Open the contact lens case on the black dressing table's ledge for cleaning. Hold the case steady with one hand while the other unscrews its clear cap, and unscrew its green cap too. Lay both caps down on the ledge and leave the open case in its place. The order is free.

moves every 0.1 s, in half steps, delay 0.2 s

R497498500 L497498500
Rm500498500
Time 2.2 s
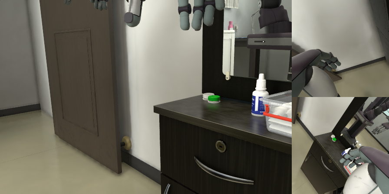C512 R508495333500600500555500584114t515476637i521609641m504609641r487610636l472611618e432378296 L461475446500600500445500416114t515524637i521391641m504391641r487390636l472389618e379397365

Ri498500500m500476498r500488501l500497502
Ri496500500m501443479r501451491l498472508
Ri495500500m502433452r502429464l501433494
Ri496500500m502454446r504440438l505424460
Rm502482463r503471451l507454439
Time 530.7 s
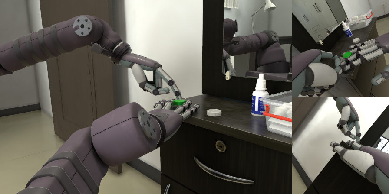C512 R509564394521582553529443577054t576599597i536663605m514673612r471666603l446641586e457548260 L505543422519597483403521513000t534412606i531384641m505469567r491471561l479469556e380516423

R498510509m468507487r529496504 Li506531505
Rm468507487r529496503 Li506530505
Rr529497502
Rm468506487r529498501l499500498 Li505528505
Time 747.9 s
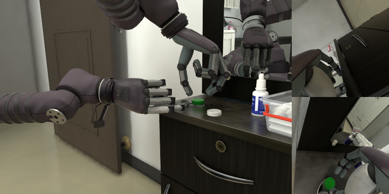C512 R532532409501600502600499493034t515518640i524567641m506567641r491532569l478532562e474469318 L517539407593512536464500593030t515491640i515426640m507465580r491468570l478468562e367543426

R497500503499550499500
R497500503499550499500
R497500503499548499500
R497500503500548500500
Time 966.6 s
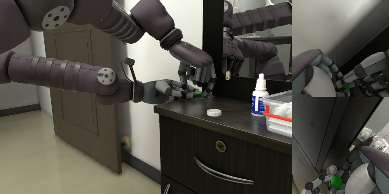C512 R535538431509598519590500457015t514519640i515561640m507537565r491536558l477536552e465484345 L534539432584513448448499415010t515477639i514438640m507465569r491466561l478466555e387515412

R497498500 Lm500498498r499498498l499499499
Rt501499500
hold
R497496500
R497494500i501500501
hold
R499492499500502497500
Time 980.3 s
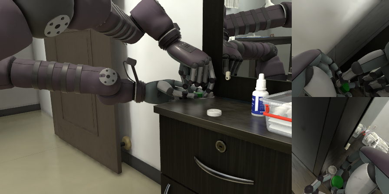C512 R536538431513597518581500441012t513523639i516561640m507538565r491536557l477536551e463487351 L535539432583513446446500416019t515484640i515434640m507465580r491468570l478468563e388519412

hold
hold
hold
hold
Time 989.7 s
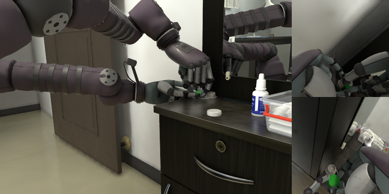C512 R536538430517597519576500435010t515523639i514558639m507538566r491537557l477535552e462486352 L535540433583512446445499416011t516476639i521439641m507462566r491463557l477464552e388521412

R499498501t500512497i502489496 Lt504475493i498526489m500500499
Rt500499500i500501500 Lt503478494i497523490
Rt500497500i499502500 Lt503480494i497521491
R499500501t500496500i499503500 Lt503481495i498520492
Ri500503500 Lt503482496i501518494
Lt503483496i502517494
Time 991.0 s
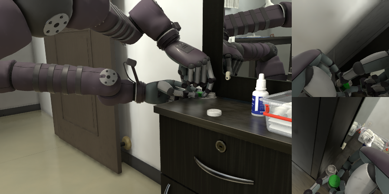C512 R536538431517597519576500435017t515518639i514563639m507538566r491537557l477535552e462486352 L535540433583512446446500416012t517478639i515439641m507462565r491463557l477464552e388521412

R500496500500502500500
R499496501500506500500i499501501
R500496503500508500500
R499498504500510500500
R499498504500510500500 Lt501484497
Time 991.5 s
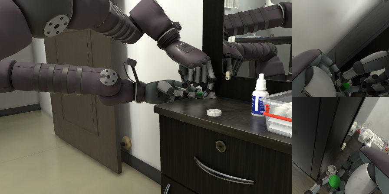C512 R536538431517597519575500433018t515518639i513564639m507538566r491537557l477535552e462486353 L535540433583512446446500416012t517478639i515439641m507462565r491463557l477464552e388521412

hold
R499498501501506499500
Ri500499500
hold
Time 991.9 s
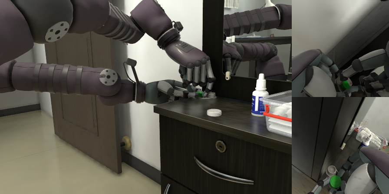C512 R536538431518597518571500430018t515518639i513564640m507538566r491537557l477535552e461488356 L535540433583512446446500416012t516478639i515439641m507462565r491463557l477464552e388521412

R499498499500500500500t500505500i502496501m500497514r500495513l501496511
Ri502496501
Ri501501500
Ri501495498 Lt501484496
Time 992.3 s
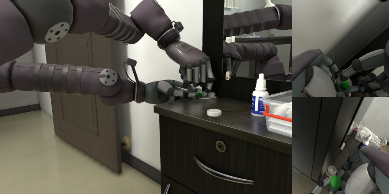C512 R536538431519597518570500429014t515520639i514562641m507535573r491533564l478532557e461489356 L535540433583512446445500416012t516478640i515439641m507462565r491463557l477464552e388521412

Rt501511498i502487495m500501497r500501497l500501498
Rt502519495i503479492m500500496r500500496l500500497
R497498500t502520495m500500496r500500496l500500497
Rt502521495i502480493m500500496r500501496l500501497
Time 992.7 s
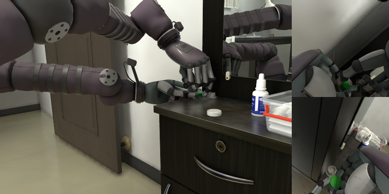C512 R536538431518597518571500429012t515521640i515561640m507535578r491532568l478532561e461489356 L535540433583512446445500416012t516478639i515439641m507462565r491463557l477464552e388521412

Rm500500496r500501496l500501497
Rm500500496l500501497 Lt500484496
Rt503520495i502480492m500500496r500501497l500501497
hold
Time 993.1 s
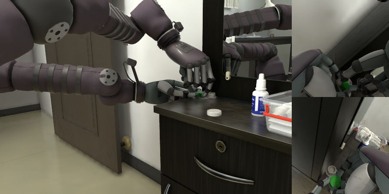C512 R536538431518597518571500429011t515522639i515561640m507535573r491533563l478532557e461489356 L535540433583512446445500416012t516478639i515439641m507462565r491463557l477464552e388521412

Rm500500496r500501497l500501497
hold
Rm500501497r500501498l499501498
hold
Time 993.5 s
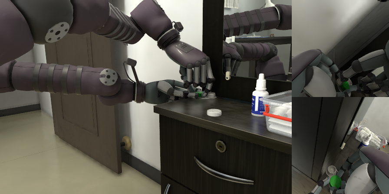C512 R536538431518597518571500429011t515522639i515560640m507535568r491534559l478534553e461489356 L535540433583512446445500416012t516478639i515439641m507462565r491463557l477464552e388521412

Rm500502499r500502499l499501499
R499498499t504529491i504472487l500501499 Lt501478494i503523491m500500501
R499500499t504531490i505470486 L497500497t501476493i503524490
Rt504533489i506469485 Lt502470490i504530486
R499500499 Lt502469489i504531485
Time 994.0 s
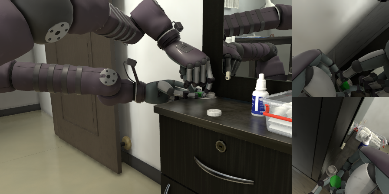C512 R536538431518597518571500429012t515522639i513560640m507537566r491536558l477535552e461489356 L535540433583512446445500416012t516477639i515439641m507462566r491463557l477464552e388521412

R499502499 L497500500i505532485
Lt502469490
hold
hold
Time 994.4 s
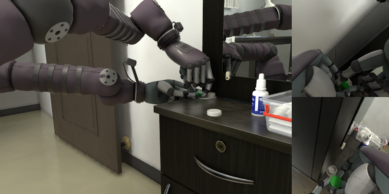C512 R536538431519597518571500429011t515522639i513560640m507537566r491536558l477535552e461489356 L535540433583512446445500416011t515477639i513439640m507462566r491463557l477464552e388521412

hold
Rt505543482i508460478 Lt503459483i508541477
R499500501t505545481i508458476 L497500500500498500500t503456481i508543475
R500500503t505546480i508458475 L497500500500496500500i508543474
R501500501t505545481i508456475 L497498500i507544473
hold
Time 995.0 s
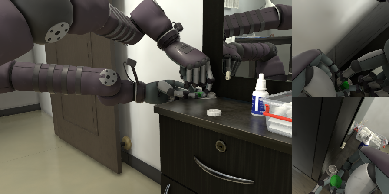C512 R536538432518597518571500429010t516524639i515561640m507537566r491536558l477535552e461489356 L535540433584512446446500416010t515475639i515438641m507462566r491463557l477464552e388521412

hold
hold
L497498503500498500500
hold
hold
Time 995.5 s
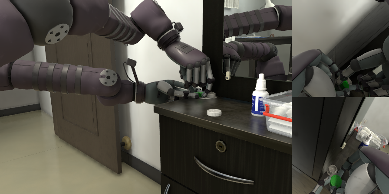C512 R536538432518597518571500429011t515524639i514561640m507537566r491536558l477535552e461489357 L535540432584512447447500415010t515474638i515437640m507462566r491463557l477464552e388519411

hold
hold
R503500500500498500500 L499498501500498500500
R504500501500494500500
R504502501500490500500 L497498500500496500500
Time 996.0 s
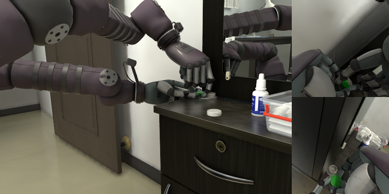C512 R536538432518597518571500429011t515524639i514561640m507537566r491536558l477535552e461489357 L535540433584512447447500415010t515474638i515437640m507462566r491463557l477464552e388519411

R504502504500490500500 L497498500500494500500
R504502504501490499500
R506502505501490499500 L499498501500494500500t504460483i507547473
hold
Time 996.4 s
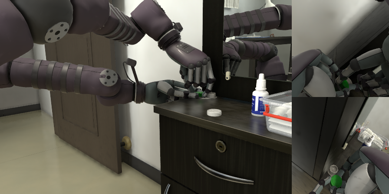C512 R536538432517597519574500432010t515524639i514561640m507537566r491536558l477535552e461489356 L535540432585512449448500414009t515474638i515436640m507462566r491463557l477464552e388518411

hold
hold
hold
hold
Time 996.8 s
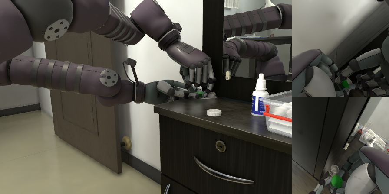C512 R537538432517597519576500435010t515524639i513561640m507537566r491536558l477535552e462488355 L535539432586512450450500414009t515474638i515436640m507462566r491463557l477464552e389516410

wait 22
Rt504544480i508456475
hold
L499500501
L499500501500494500500
L499500501500492500500
R504500504 L499500501500490500500
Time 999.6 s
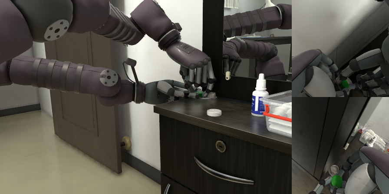C512 R537538432517597519576500435010t515524639i514561640m507537566r491536558l477535552e462488355 L535540432586512450450500414009t515474638i515436640m507462566r491463557l477464552e389516410

L500500503500488500500
R503500506 L499500504500488500500t504461483i507548472
hold
hold
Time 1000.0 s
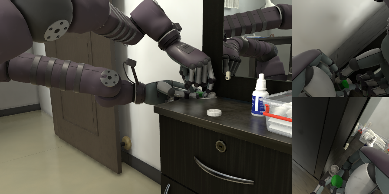C512 R537538432517597519576500435010t515524639i514561640m507537566r491536558l477535552e462488355 L536540432588512454454500411009t514474638i515437640m507462566r491463557l477464552e390513407

hold
L500500506501496499500
hold
hold
hold
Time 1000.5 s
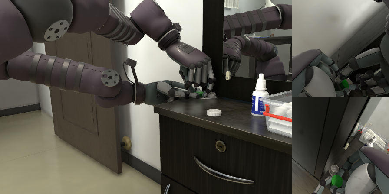C512 R536538432517597519576500435010t515525639i514562640m507537566r491536558l477535552e461488355 L535540432589512456455499411009t514474638i516437641m507462566r491463557l477464552e390511406

R503500503500496500500 L500500506500494500500
L500500506500492500500
R503500503503494500500 L500498506500490500500
L500500506500490500500
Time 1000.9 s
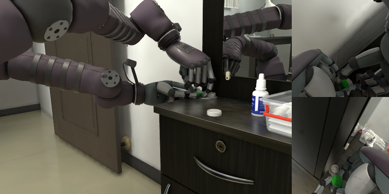C512 R536538432517597519576499435010t515525639i514562640m507537566r491536558l477535552e461488355 L536540432589512457456500410010t515474638i516437641m507462566r491463557l477464552e391511405

R503500503503494500500 L500500506501490499500
L499500507501490499500
hold
L500500508501492501500
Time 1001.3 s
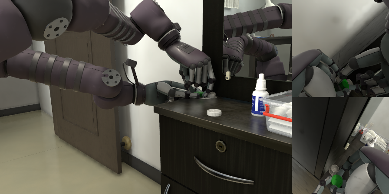C512 R536538432516597520577500436010t516525639i514562640m507537566r491536558l477535552e462488354 L536540432591512459459499409010t515474638i516437641m507462566r491463557l477464552e391510403

hold
Rt503542481
hold
hold
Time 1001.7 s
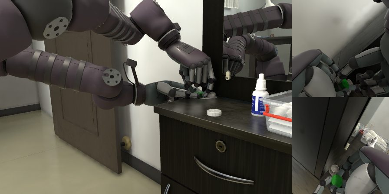C512 R536538432516597520577500437010t516525639i514562640m507537566r491536558l477535552e462487354 L536540432591512461461500408010t515474638i516437640m507462566r491463557l477464552e392509401

R503500506 L500500508501494499500
L499500507501492499500
R502500507 L499500507501490499500
L499498507501490499500
R500500508 L500498508501490499500
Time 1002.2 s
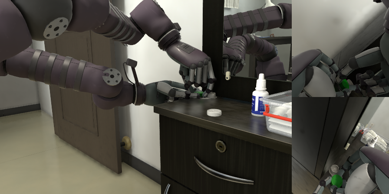C512 R536538432516597520577500437010t516525639i514562640m507537566r491536558l477535552e462488354 L536540432592512462462500408010t514475638i516437640m507462566r491463557l477464552e392509401

L500500508500490500500
Lt505459483
hold
L499500507501494499500
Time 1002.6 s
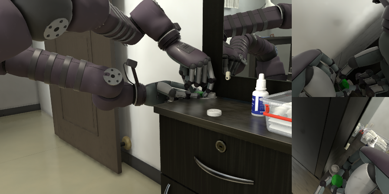C512 R536538433516597520577500437010t515526639i514563640m507537566r491536558l477535552e462488354 L536540433593512465464500407010t514475638i516438640m507462566r491463557l477464552e393508399

hold
hold
hold
hold
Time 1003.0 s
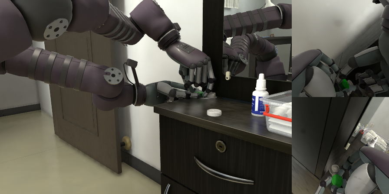C512 R536538433516597520577500437010t515526639i514563640m507537566r491536558l477535552e462488354 L536540433593512466466500406010t515475638i516438640m507462566r491463557l477464552e393508398

L500498508
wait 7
Rt503541482i508453474
hold
Rt504544480i509451471 Lt506459483i506546472
R500500506500496500500t504546478i509450469
R500500506500494500500i509449469
R502500504
R503500503501494499500
R503500503501492499500
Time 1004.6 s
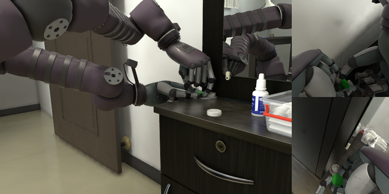C512 R536538433516597519578500438009t515527638i513565639m507537566r491536558l477535552e462488354 L536540433593512466466500406010t515475638i516438640m507462566r491463557l477464552e393508398

hold
hold
hold
hold
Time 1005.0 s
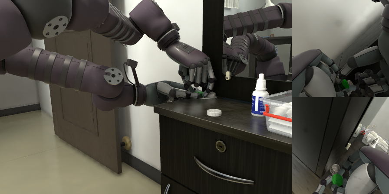C512 R536538433516597520579499439009t515528638i513565639m507537566r491536558l477535552e462487353 L536540433593512466466500406010t515475638i516438640m507462566r491463557l477464552e393508398

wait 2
R504500504503494500500
R504500504503492500500 L499500510500494500500
R504500504503490500500
R503500506500490500500 L500500508
R503500506500490500500 L500500508501494499500
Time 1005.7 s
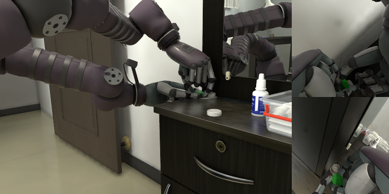C512 R536538433515597521581500441009t515528638i513565639m507537566r491536558l477535552e462486352 L536540433593512466466500406010t515475638i516438640m507462566r491463557l477464552e393508398

R505502507 L500500508501492499500
R505502507503492500500
hold
Rt506545478i510448470
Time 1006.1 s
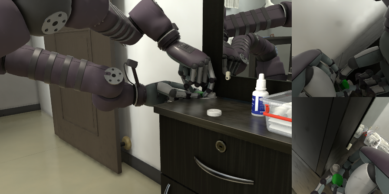C512 R536538433515597520582500443009t515528638i513565639m507537566r491536558l477535552e462486351 L536540433594512467467500406010t515476638i516438640m507462566r491463557l477464551e394508397

hold
hold
R505500507
R505500507501494499500 L499500510500494500500
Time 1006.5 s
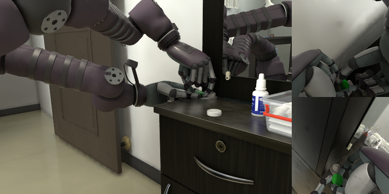C512 R536539433514597521583500444008t516528638i513565639m507537566r491536558l477535552e463486351 L536540433594512468468500405010t515476638i516438640m507462566r491463557l477464552e394508397

R505500507501492499500 L500500508500492500500
Lt505457482i506544474
R505500507503492500500 L500500508500490500500
R505500507501492501500
hold
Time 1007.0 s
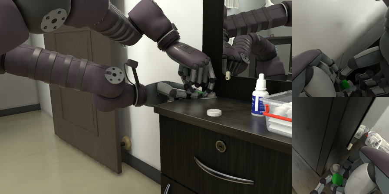C512 R536539433515597521584499445008t517528638i513565639m507537566r491536558l477535552e463485350 L536540433594512469469500405011t515476638i516438640m507462566r491463557l477464552e394507396

hold
L499500510501494499500
hold
hold
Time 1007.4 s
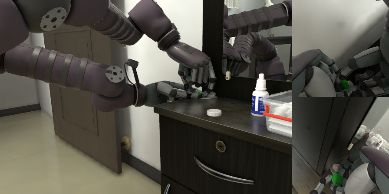C512 R536538433514597521585500447008t517528638i513565639m507537566r491536558l477535552e463485350 L536540433595513470470499405011t515476638i516439640m507462566r491463557l477464552e395507395

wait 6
R506500508
hold
hold
hold
Rt504546476i510447469 L500500508t506451478i507549469
R506500508503494500500 L500500508500492500500t506450476i507550467
hold
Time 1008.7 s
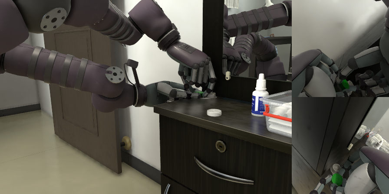C512 R536539433514597521585500447008t517528638i513565639m507537566r491536558l477535552e463485350 L536540433595512470470500405010t515476638i515438640m507462566r491463557l477464552e395507395

hold
L499500510501492499500
hold
hold
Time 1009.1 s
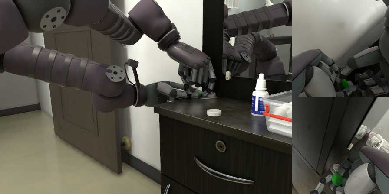C512 R535539433513597521585500447008t518528638i513565639m507537566r491536558l477535552e463485350 L536540432595513471471499404010t515475638i516438640m507462566r491463557l477464552e395507394

L501500511
hold
hold
hold
hold
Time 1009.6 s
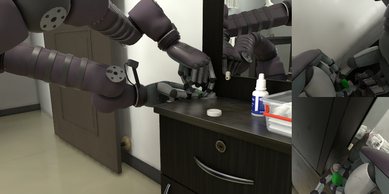C512 R535538433513597521585500447008t518528638i513565639m507537566r491536558l477535552e463485350 L536540432595512472472500404010t515475638i516438640m507462566r491463557l477464552e395507393

hold
hold
R509500502501500499500t500542480i509452475m500501499r500500499 L495500509500504500500t505458482i506547473m500500499
R507500501501506499500t499535485i508458481l500501500 L495500509500510500500t504465486i505541478
